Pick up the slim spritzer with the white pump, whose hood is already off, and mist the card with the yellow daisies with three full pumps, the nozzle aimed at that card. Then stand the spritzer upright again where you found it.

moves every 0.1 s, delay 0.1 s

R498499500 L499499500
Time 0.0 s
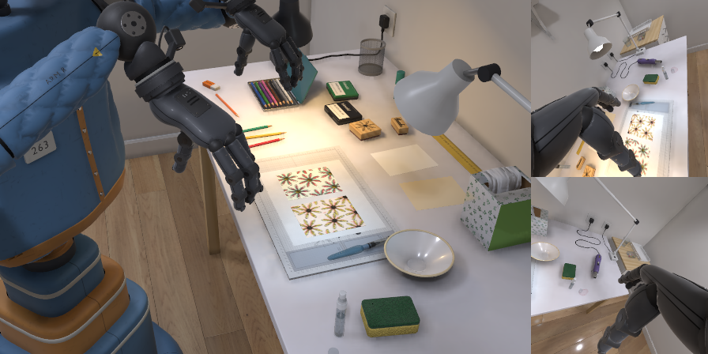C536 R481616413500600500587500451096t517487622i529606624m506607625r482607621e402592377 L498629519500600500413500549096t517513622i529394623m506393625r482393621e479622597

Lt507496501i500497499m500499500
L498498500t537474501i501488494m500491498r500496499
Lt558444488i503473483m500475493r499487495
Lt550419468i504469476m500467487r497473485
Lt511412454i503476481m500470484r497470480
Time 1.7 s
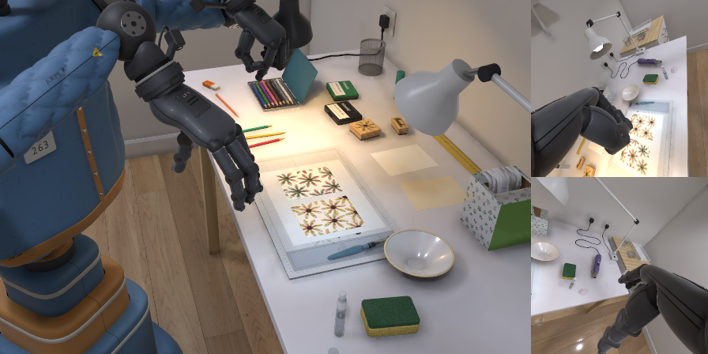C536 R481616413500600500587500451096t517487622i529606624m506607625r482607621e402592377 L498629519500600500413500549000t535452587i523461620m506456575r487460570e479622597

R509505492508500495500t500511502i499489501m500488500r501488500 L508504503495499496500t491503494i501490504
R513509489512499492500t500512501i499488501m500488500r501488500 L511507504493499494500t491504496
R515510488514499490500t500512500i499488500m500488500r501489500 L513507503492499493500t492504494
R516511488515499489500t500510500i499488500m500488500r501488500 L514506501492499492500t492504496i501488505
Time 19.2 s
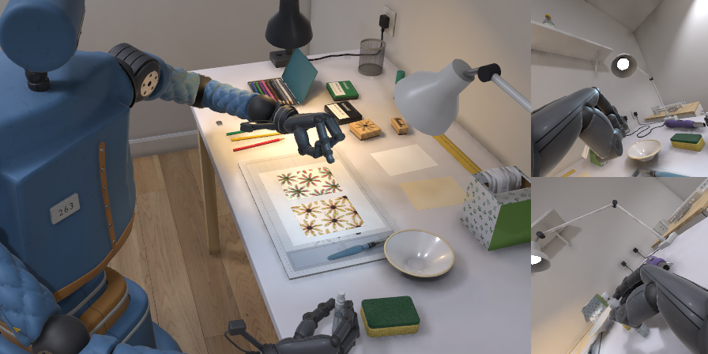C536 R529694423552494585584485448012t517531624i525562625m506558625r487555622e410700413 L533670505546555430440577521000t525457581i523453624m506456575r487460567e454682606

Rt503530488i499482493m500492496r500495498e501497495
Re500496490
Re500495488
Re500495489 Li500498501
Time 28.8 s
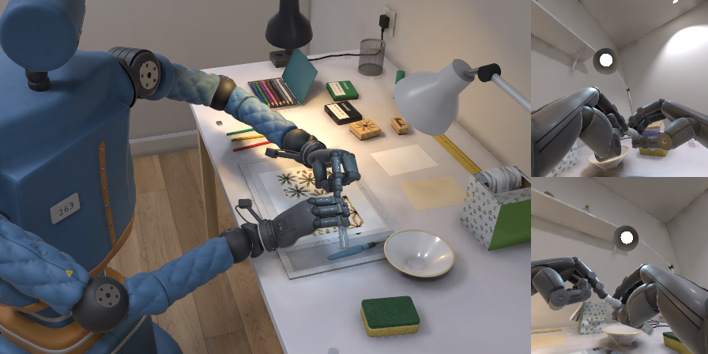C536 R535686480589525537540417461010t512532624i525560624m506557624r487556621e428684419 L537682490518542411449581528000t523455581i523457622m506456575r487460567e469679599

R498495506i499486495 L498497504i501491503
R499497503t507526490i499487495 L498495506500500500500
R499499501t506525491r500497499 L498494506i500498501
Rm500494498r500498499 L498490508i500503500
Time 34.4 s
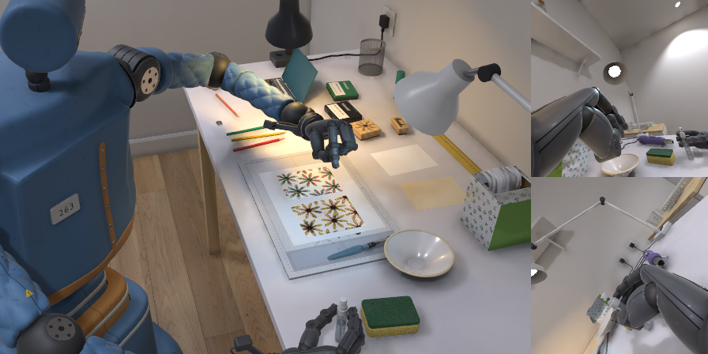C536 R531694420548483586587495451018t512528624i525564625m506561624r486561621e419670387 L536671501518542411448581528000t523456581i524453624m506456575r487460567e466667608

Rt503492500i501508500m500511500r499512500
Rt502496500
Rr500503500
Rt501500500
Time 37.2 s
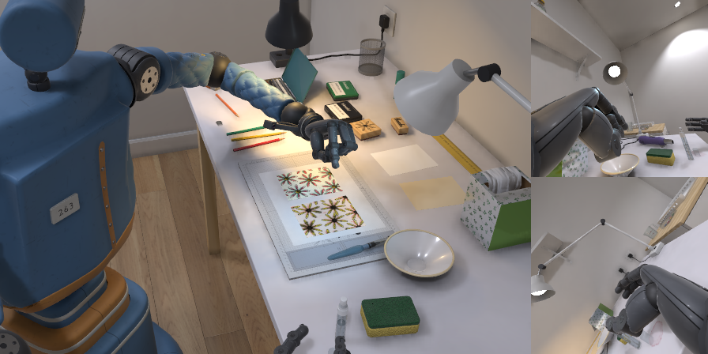C536 R518684398548483586587495451046t517515624i526578625m506579625r485579621e407660372 L536671501518543411448581528000t523456581i524453624m506456575r487460567e465667608

hold
hold
hold
hold
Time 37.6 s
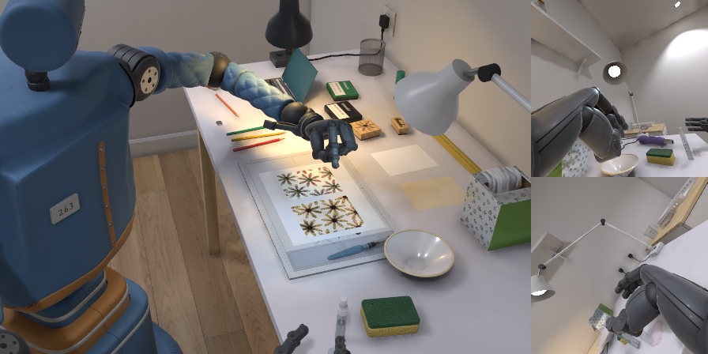C536 R518684398548483586587495451046t517515624i526578625m506579625r485579621e407660372 L536671501518543411448581528000t523456581i524453624m506456575r487460567e465667608

done
